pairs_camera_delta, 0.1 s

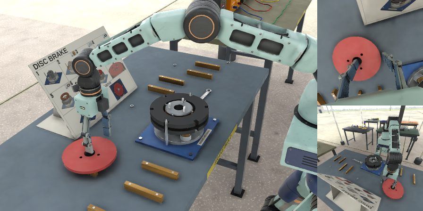R -199 112 1150, 3 84 54, 48 -48 73, 85. Base. Camera 758, -3 -84 -53

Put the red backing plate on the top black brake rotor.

position x=+0 y=+7 z=+5 rotation rx=+0.0 ry=-0.1 rz=+0.1
